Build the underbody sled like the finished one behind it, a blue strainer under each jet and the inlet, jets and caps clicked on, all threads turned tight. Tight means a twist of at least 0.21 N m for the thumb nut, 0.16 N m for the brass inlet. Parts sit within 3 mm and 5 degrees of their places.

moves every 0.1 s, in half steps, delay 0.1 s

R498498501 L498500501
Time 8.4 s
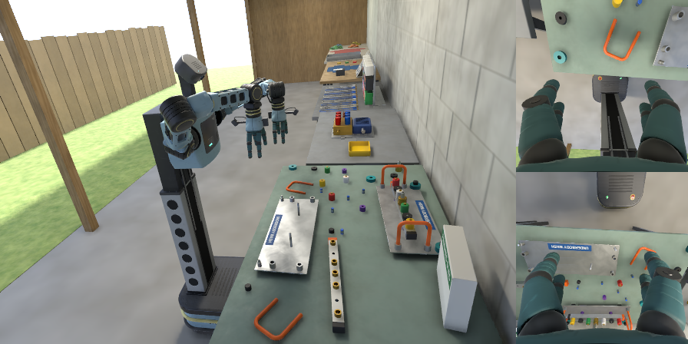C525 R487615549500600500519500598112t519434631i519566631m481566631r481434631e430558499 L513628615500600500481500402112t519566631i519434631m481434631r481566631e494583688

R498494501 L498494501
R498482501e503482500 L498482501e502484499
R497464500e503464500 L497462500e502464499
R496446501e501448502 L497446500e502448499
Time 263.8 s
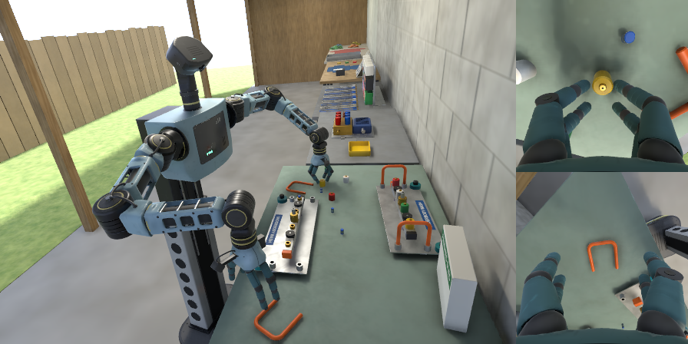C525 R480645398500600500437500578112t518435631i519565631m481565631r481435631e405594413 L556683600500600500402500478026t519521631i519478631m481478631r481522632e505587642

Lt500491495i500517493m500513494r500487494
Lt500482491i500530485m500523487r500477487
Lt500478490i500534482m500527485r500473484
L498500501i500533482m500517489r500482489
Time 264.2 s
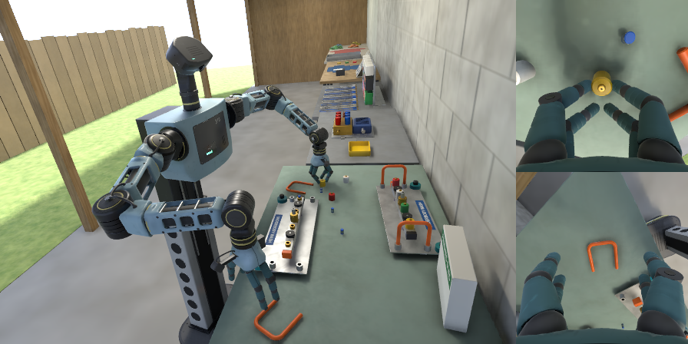C525 R480645398500600500437500578112t518435631i519565631m481565631r481435631e405594413 L556683600500600500402500478022t519518630i519480631m481493626r481506627e506587641

Lt499477490i500535481m500518490r500482489
hold
L498496501
L497484500
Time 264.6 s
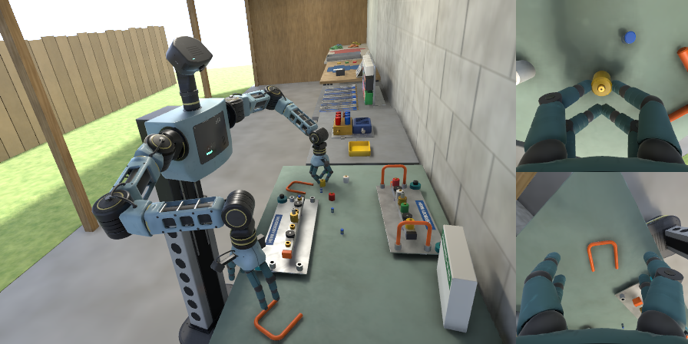C525 R480645398500600500437500578112t518435631i519565631m481565631r481435631e405594413 L556683600500600500402500478021t518518630i519481631m481495626r481505626e506587641

L495470494500498500500
L480452470500494500500
L462442441500490500500
L441442409500486500500
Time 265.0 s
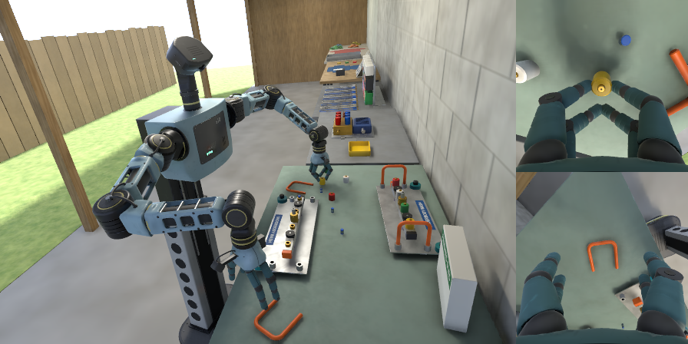C525 R480645398500600500437500578112t518435631i519565631m481565631r481435631e405594413 L555679599500600500403500477021t518518630i519481631m481495626r481505626e504586642

L429444390500482500500
L424448381500482500500
L421450378500480503500
L421450378500480503500
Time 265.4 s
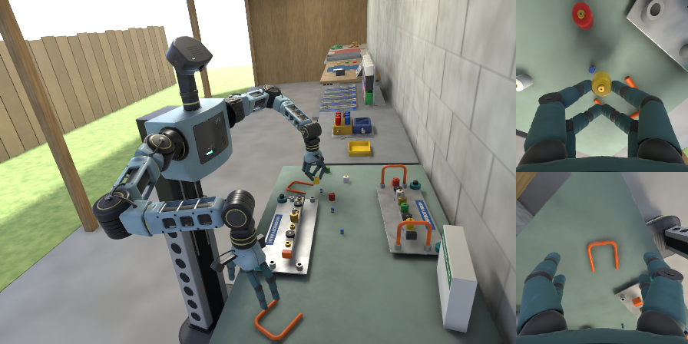C525 R480645398500600500437500578112t518435631i519565631m481565631r481435631e405594413 L545669581501600500405501468021t518518630i519481631m481495626r481505626e506585641

L421452378500480503500e564488440
L424452381498482501500e567486430
L427456389498482501500e566484420
L436468405498484501500e556488423
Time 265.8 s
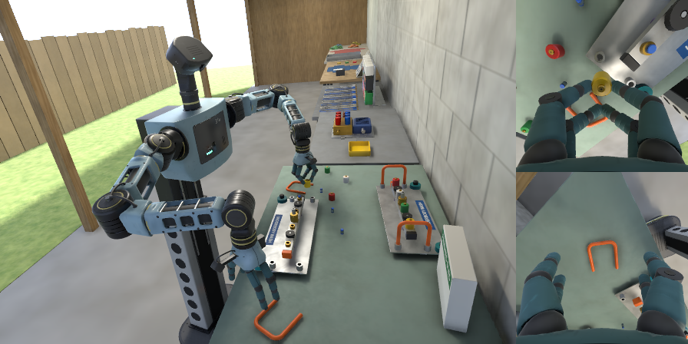C525 R480645398500600500437500578112t518435631i519565631m481565631r481435631e405594413 L531660560500600501410501457021t518518630i519481631m481495626r481505626e516584632

L449482425498488501500
L468502454
L484516480
L495520497
